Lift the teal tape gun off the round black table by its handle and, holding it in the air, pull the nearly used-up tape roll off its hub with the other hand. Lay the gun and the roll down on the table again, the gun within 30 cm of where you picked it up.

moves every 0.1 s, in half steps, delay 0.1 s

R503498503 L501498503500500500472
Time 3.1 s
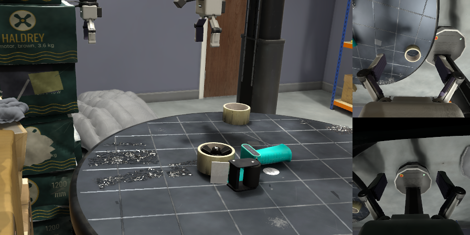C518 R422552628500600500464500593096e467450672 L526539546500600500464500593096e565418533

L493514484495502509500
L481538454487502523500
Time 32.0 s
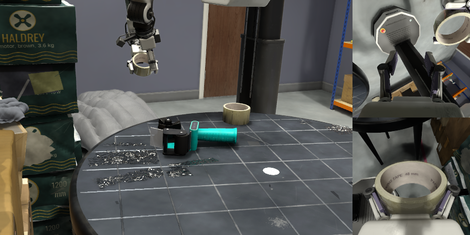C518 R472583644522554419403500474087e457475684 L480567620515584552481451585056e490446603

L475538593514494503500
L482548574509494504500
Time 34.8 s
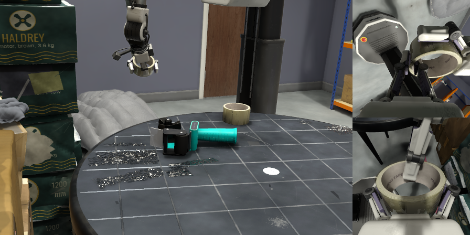C518 R472582644521555419403499474095e457475684 L474582642512580559478444580009e485462615

hold
hold
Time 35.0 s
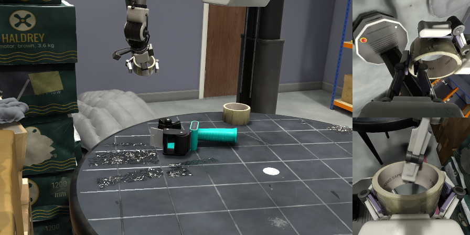C518 R472583644522554419403500474096e457475684 L474582642512579559479444580009e485462615

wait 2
R502496507 L506494483
R499490515 L513488456
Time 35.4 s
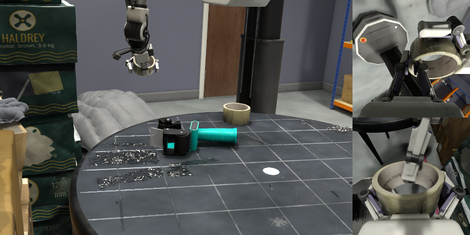C518 R472583645522554419403500474096e457475685 L474581641512579560479444580009e485461615

R495482524 L523482425498500499500
R494478528 L531480403495502496500
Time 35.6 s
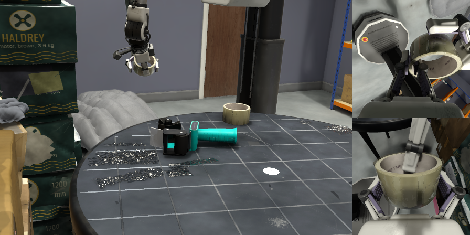C518 R472581647522554419403500474096e455473686 L476580635512579560479443580008e486460608

R495478530 L539484393491504495500
R496480528 L548488388486506492500
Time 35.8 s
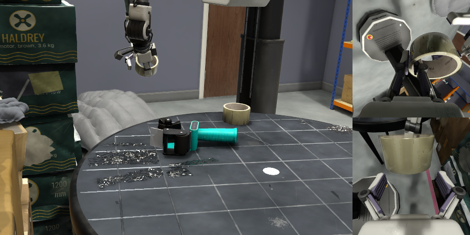C518 R471579649522554419403500474096e454471689 L479578624513580558478445581008e488458599

R497482525 L555494386481506493500
R497486518 L557496387479506492500
